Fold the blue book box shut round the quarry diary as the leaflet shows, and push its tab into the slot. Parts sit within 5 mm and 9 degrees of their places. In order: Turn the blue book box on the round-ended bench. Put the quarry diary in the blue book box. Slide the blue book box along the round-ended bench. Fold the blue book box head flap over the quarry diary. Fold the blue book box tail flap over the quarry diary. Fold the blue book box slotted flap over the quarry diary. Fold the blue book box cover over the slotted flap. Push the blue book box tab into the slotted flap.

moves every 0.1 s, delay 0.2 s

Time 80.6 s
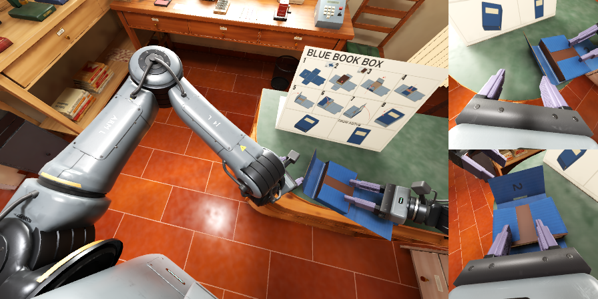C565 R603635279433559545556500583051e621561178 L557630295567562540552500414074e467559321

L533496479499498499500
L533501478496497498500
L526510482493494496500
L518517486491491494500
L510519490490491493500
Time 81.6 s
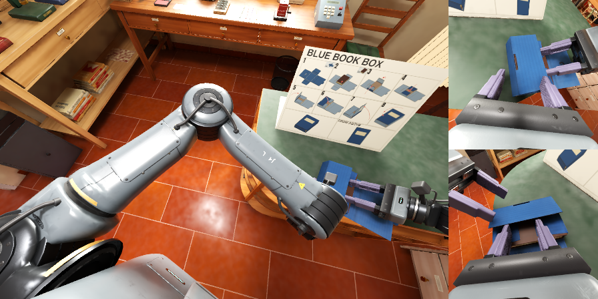C565 R603635279433559545556500583051e621561178 L583633278567562541565479427073e490568305

L498509500501500503500
L499505497
L500505496
L501504495
L500505497
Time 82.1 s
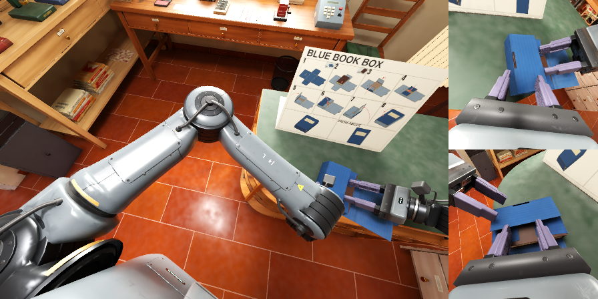C564 R603635279433559545556500583051e621561178 L584634277568561541564477427052e491569305

hold
hold
hold
L499503499
hold
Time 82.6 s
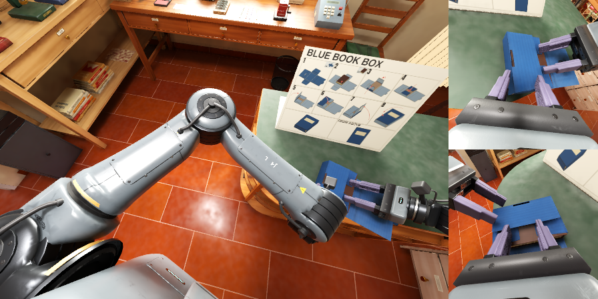C565 R603635279433559545556500583051e621561178 L584635276568562541564477427052e492570304

hold
hold
R499502499 L498502501
R499501499
R496500501 L498502501
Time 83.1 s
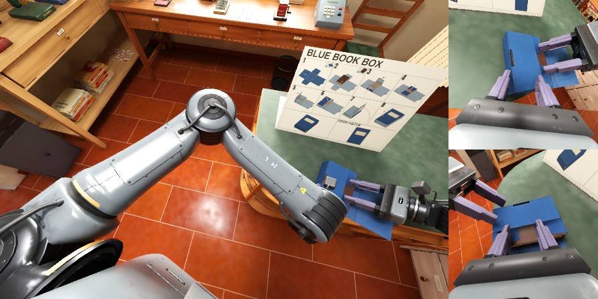C565 R603635279433559545556500583051e621561178 L584635276567562541564478427052e492570304

R495500502 L498502501
R494500503 L497502501
R495501503 L496501502
R495501503 L496501502
R494500503 L496501503
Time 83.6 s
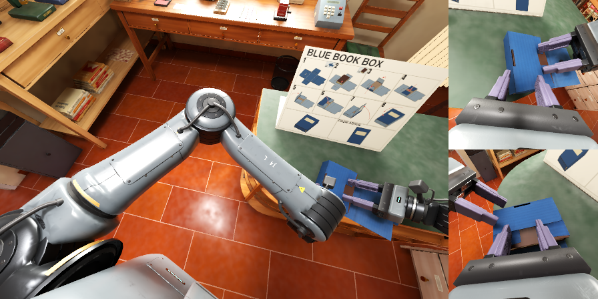C565 R601635280433559545556500583051e621561178 L584635276567562541565478427052e491570304

R493500504 L495502503
R495500503 L495502503
R497500502
hold
R500500500 L500501500
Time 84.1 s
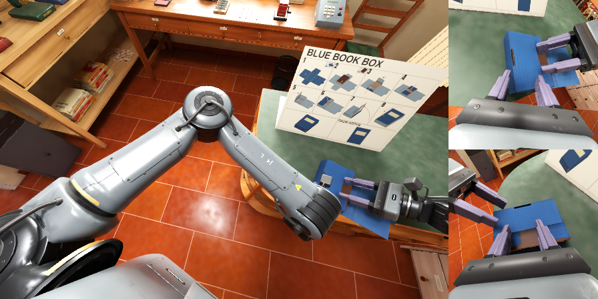C565 R599635281433560545556500583051e621561179 L582636277567562540564478427052e490570306

R503500498 L501501499
R506498496 L502501499e504495497
R510496494 L502501499e502497497
R516494491 Le501501500
R520496489500499500500 L499502500
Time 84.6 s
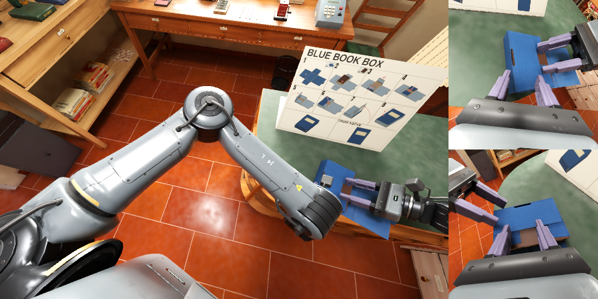C565 R600635280433559545556500583051e621561178 L582636277567562540564478427052e491569305

R524505488500497500500 L499503501
R525514490499496500500 L499504501
R515519494499496500500 L499505501
R504519499 L499507501
R497513501
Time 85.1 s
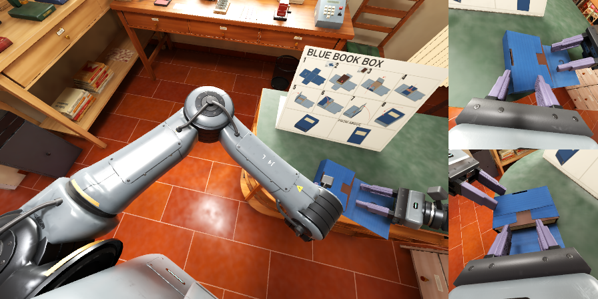C565 R612636275432560543553500585051e621560180 L583636277567562541564478427052e491569305

R495504502
R494500502
R495500502
R497501501
R498501501
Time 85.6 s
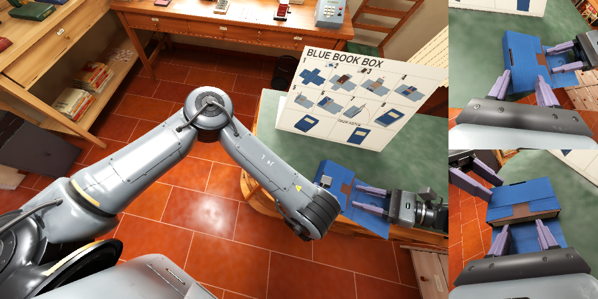C565 R612641275431560541551500586051e621562183 L583636277568561540564477427053e490570305

R498500500
R499499499
R503498497
R505498496
R504499497
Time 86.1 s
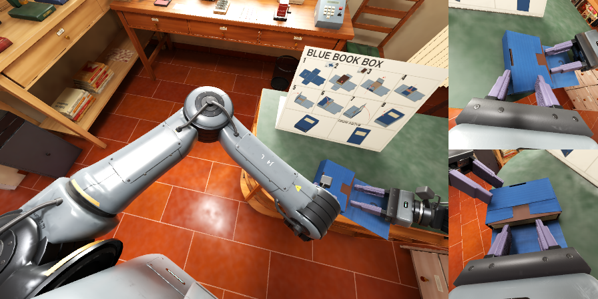C565 R611641276431560541551500586051e621562183 L583636277568561540564477427053e490570305

hold
hold
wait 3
R498501499
hold
hold
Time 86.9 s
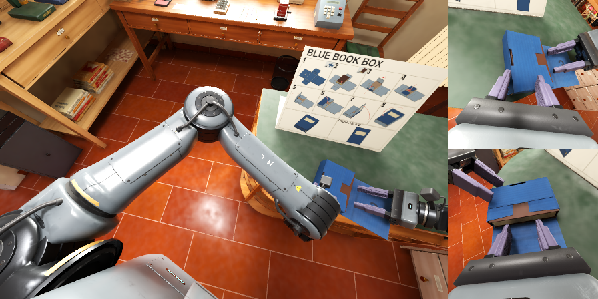C565 R613640275431560541552500586051e621562182 L583636277568561540564477427053e490570305

hold
R497491498 L497503501
R494482498 L496501501
R488481498 L496501501496497500500
R481485498 L495503502492493496500
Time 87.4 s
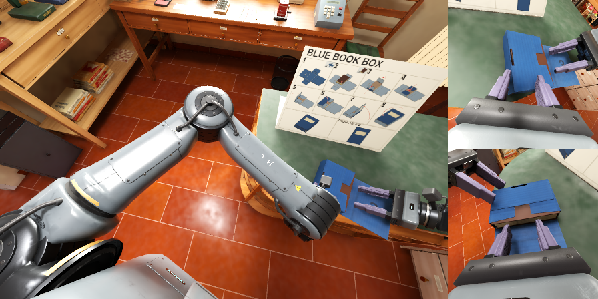C565 R612638274431560541552500586051e621561181 L583636277568561540564477427052e490569305

R476493501e500504489 L494504501490491495500
R475500503 L495504500489490495500
R479505504 L495504501490490494500
R484505505 L495504501490490494500
R491504503 L496504500489490494500
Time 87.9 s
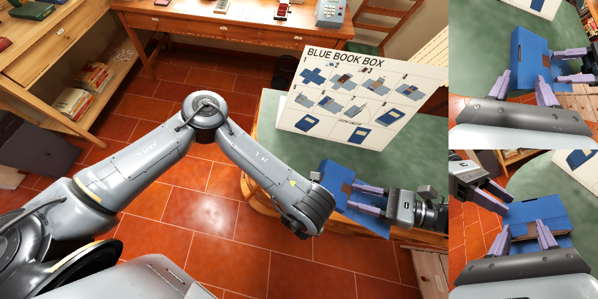C565 R600632275431560541552500586051e621561176 L580637277567562540571460442052e488574307

R497502501 L497503499490491495500e497510500
R497501501 L499502499494494497500
R496501503
R495501503
R495501503
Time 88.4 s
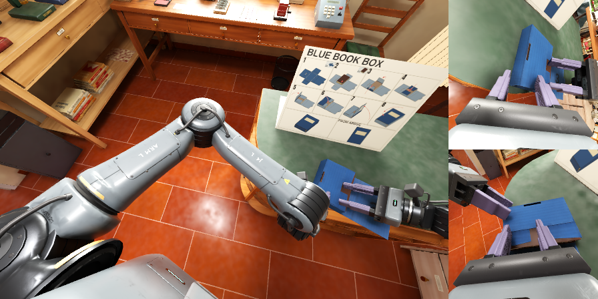C565 R596634276431560541552500586051e621562176 L579638277567562540574445461052e486580308

R495501503
R495500503
R495500503 L499501500
R494500503
hold
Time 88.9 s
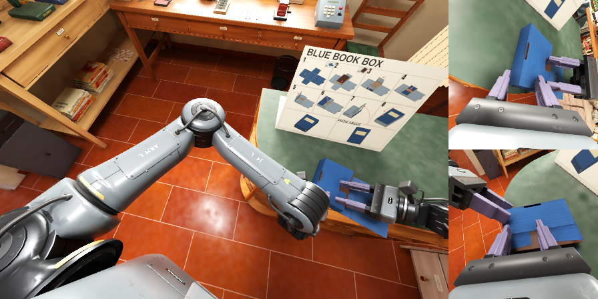C565 R594634278431560541552500586051e621562177 L579638277567562540574446461053e486580308

hold
R502500498
R504500497
R507499496
R509498495 L501500500501501500500
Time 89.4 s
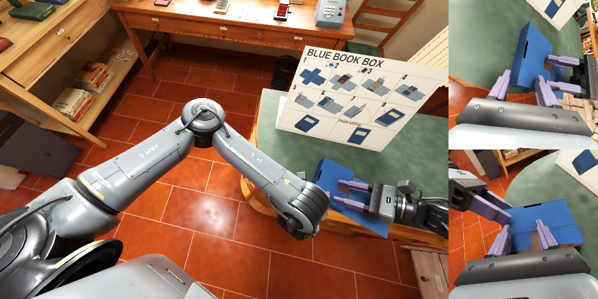C565 R594634278431560541551500586051e621562177 L579638277567562540574446461052e486581308

R514496493 L501499501505505503500
R519495492 L502498502508508505500
R523496493 L502497502510509506500
R525501495 L502497502511510507500
R523509499 L502497502511510507500
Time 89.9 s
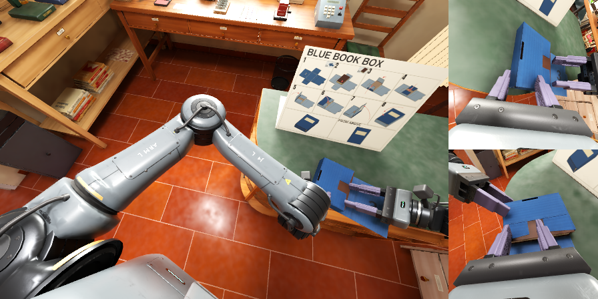C565 R600633275431560541552500586051e621561176 L579638277567562540573452452052e487578308

R519515502 L502497501510510506500
R511518503 L502497501510510506500
R505518503 L502498501510509506500
R502512501 L501500500506505504500
L500502500
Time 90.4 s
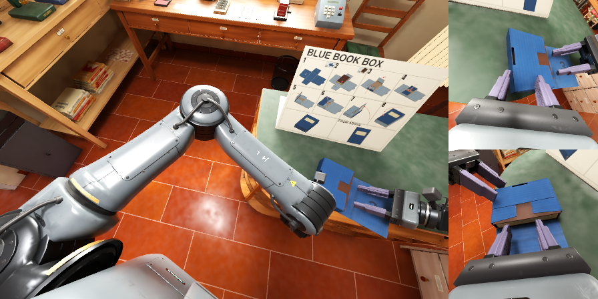C565 R611639275431560541551500586051e621562181 L581636278567562540566475429052e488570307

R500500500 L500505500
L499506500
L498507500
hold
L498506500
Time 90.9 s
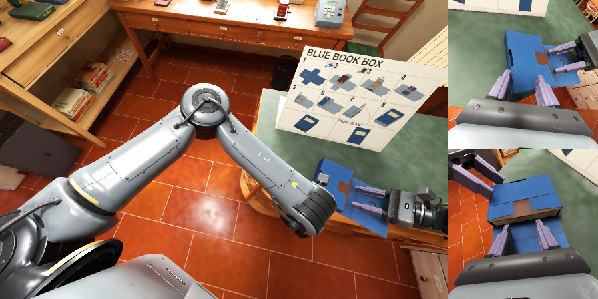C565 R611641275431560541551500586051e621564182 L581636278568562540564478426053e489569307

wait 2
R498500501 L497505500497496500500
R497501502 L496504500493492497500
R497501501 L496504500490490496500
R497501501 L496504500489489495500
R497500502 L497504499489489494500
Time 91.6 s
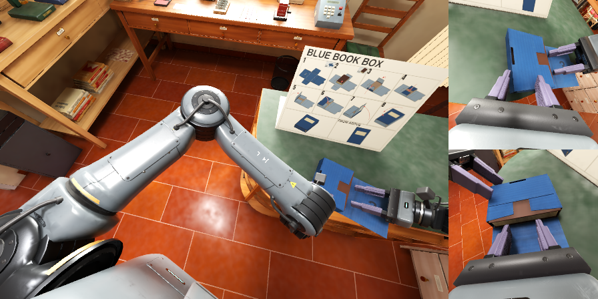C565 R611641275431560541552500586051e621564182 L580636278568561541567471431052e488571307

R497500502 L497504499489489493500
L497504499489489494500
R498500501 L497504499490491494500e496511501
R497500501 L499503499494494496500e499505501
R497500502
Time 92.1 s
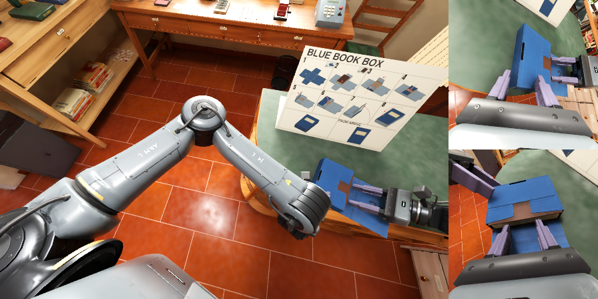C565 R610641276431560541552500586051e621564183 L579638278567562541574453452052e487579308

R498501501
R498501501
R498500501
R498500501
hold
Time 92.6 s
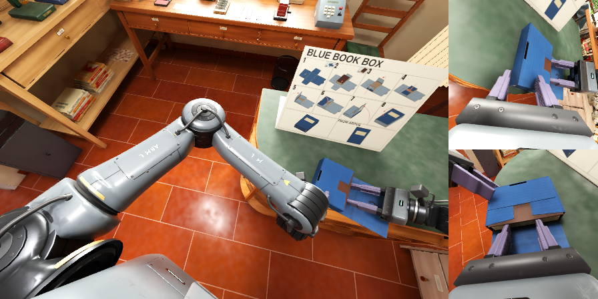C565 R608641277431560541551500586051e621564183 L579639277567562541574446461052e486581308

hold
hold
R506497497500501500500
R514493493501503500486 L499501501500501501500
R523491488501505500500 L500499501504504503500
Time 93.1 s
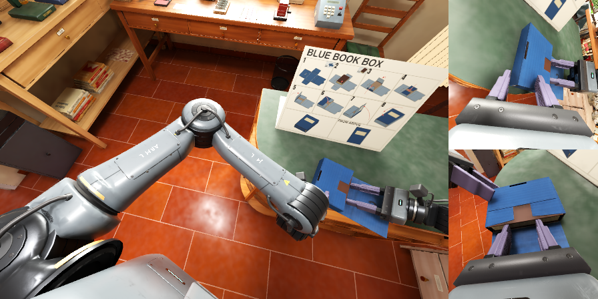C565 R608641277431560541551500586051e621564183 L579639277567562541574446461052e486581308

R529491485501507501468 L501498502509508506500
R535492483501510502500 L502498502511510507500
R539494481501512502460 L502498502510510507500
R540497481501513502468 L501498501510509507500
R539501481501513501500 L501497501511510507500
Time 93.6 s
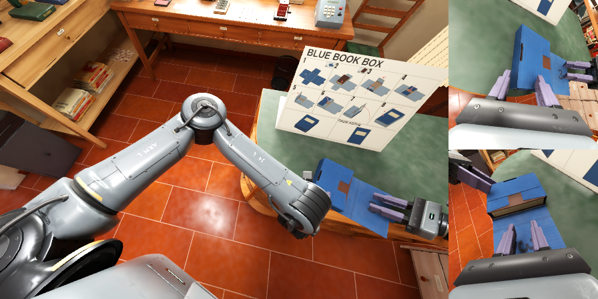C565 R624637269437558552563500578025e621564175 L579638278567562541572458446052e487576308

R536506482502513501500 L502497501511510507500
R532509485502512501500 L502498501510509506500
R523510490501509501500 L501500500506505503500
R513510494500505501500 L500503501502502501500
R506507498 L500504501
